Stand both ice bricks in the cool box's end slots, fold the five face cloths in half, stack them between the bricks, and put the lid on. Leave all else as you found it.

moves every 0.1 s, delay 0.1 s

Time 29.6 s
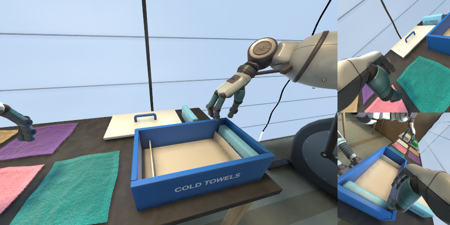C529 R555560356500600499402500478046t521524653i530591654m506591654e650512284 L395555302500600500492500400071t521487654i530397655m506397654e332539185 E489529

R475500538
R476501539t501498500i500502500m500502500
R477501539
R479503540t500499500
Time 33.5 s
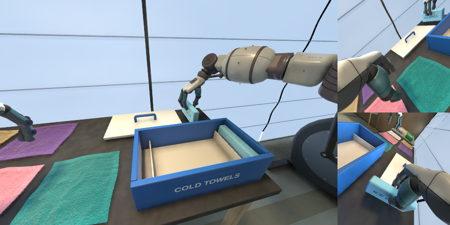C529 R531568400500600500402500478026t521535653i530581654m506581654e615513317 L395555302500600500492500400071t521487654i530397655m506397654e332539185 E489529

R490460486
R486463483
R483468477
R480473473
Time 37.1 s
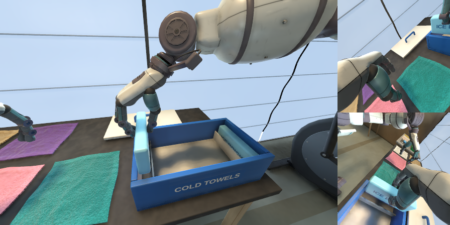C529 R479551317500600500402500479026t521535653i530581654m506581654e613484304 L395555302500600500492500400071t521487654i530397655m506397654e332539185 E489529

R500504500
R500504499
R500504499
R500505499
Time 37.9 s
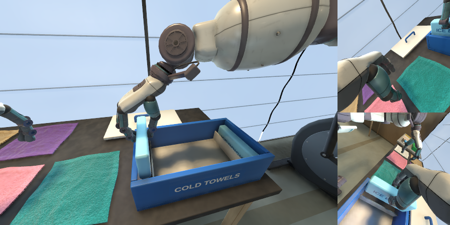C529 R478556317500600500402500478026t521535653i530581654m506581654e613486306 L395555302500600500492500400071t521487654i530397655m506397654e332539185 E489529

R500505499
R500505500
R500504500
R500504500
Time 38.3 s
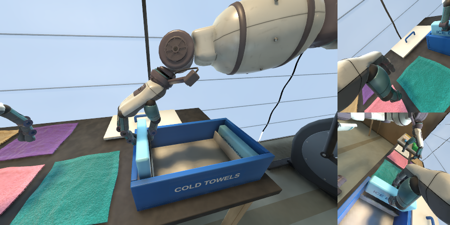C529 R478559317500600500402500478026t521535653i530581654m506581654e612487306 L395555302500600500492500400071t521487654i530397655m506397654e332539185 E489529

R500504500
R500504500
R500504499
R500504499
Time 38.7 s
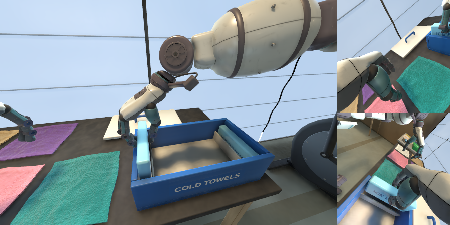C529 R478561317500600500402500478026t521535653i530581654m506581654e612487307 L395555302500600500492500400071t521487654i530397655m506397654e332539185 E489529

R500505500
R500505500
R500505500
R500504499
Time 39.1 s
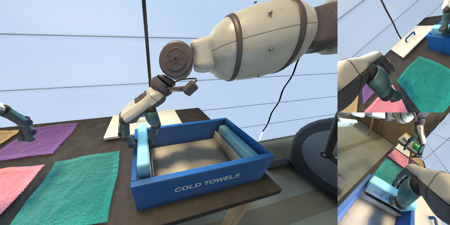C529 R478564317500600500402500478026t521535653i530581654m506581654e612488307 L395555302500600500492500400071t521487654i530397655m506397654e332539185 E489529

R501505499
R501505499
R500504500
R500504500
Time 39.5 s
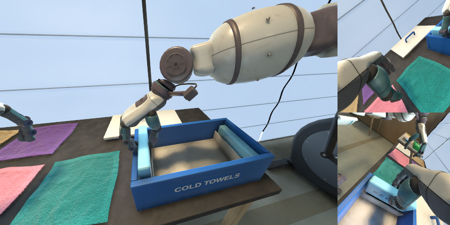C529 R478566317500600500402500478026t521535653i530581654m506581654e612489308 L395555302500600500492500400071t521487654i530397655m506397654e332539185 E489529

R500499500
hold
hold
hold
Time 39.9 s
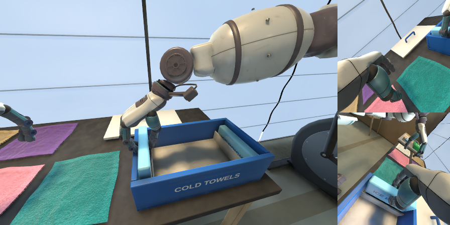C529 R478566317500600500402500478026t521535653i530581654m506581654e612489308 L395555302500600500492500400071t521487654i530397655m506397654e332539185 E489529

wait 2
R500500500t503522494i500485496m500492498
Rt501507499i500496499m500498500
Rt500499500i500501500m500501500
hold
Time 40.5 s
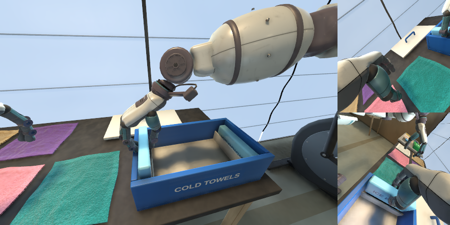C529 R478566317500600500402500478028t521532653i530581654m506582655e612489308 L395555302500600500492500400071t521487654i530397655m506397654e332539185 E489529

Ri500501500m500501499
Rt500500499i500502500m500501500
Rt500497500i500504500m500504500
Rm500503500
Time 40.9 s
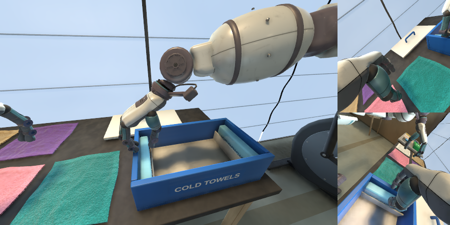C529 R478566317500600500402500478031t521532653i530583654m506584654e612489308 L395555302500600500492500400071t521487654i530397655m506397654e332539185 E489529

hold
hold
Rt500499500i500501500
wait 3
R501492502500503500500t500499500i500501500m500501500 L505500504t500499500
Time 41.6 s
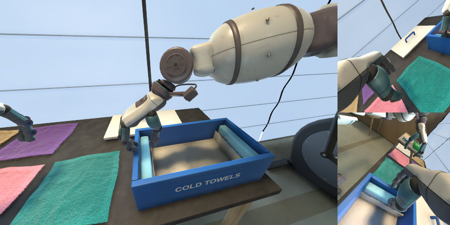C529 R478566317500600500402500478035t521530653i530586654m506586654e612489308 L395555302500600500492500400071t521487654i530397655m506397654e332539185 E489529

R502484503500506500500t500498500i500503500m500503500 L511500508t500497500i500502500m500501500
R505481506500511500500 L519501513500499500500t500500499i500501500
R507484509500514500500t500498500 L525501516500498500500t500498500i500502500
R509490511500516500500 L528501519t500493500i500505500m500503500
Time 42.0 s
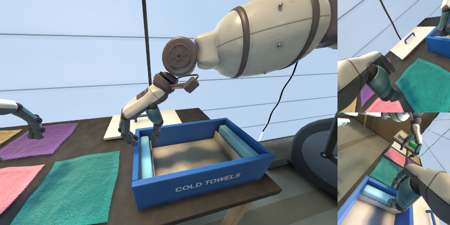C529 R480561319500600500401500489040t521528653i530588654m506588654e613485305 L401556306500600500493500400068t521486653i530398655m506397654e332539191 E489529

R509495512500517500500i500501500m500501500 L527501519500499500500t500499500i500501500m499500500
R510499512501517500500 L526502519500499500500t500496500i500502500m500502500
R509499512501517500500t500499500m500501500 L526501519500498500500t500501500i500499500m500502500
R510499512501517500500 L527501518e505493538
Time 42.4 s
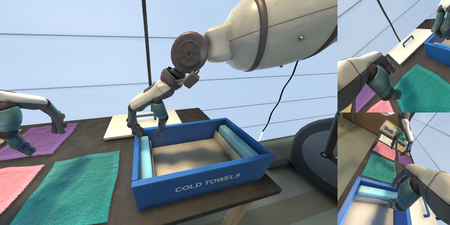C529 R484559324500600500401500515042t521527653i530589654m506589654e616476295 L413556314501600500495500400062t521482653i530401655m506400655e333536210 E489529

R511498514501517500500t500498500i500501500m500501500e502484484 L527500518t500501500i500501500e506491536
R511498514501517500500e505492488 L527501519501499500500i500501500m500501500
R511499514500517500500m500501500e506497492 L527501519501498500500t500499500i500502500m500502500
R512500515500517500500e506500494 L527502519t500497500i500502500m500501500
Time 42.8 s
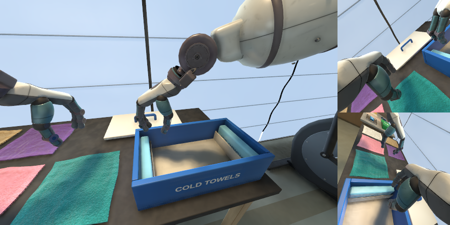C529 R488558329500600500407500536044t521526653i530590654m506590654e617472291 L423556321501600500496500400062t521483653i530401655m506401655e335534222 E489529

R512499516501517500500i500501500m500501500e505500495 L527501519500499501500t500499500m500501500
R512500516501517500500e503497494 L527501518500499500500t500498500i500502500m500501500
R512499517501517500500t500499500m500501500e501496494 L527500518500498500500m500502500
R513499518501517500500e500495494 L526501518t500497500i500502500m500501500
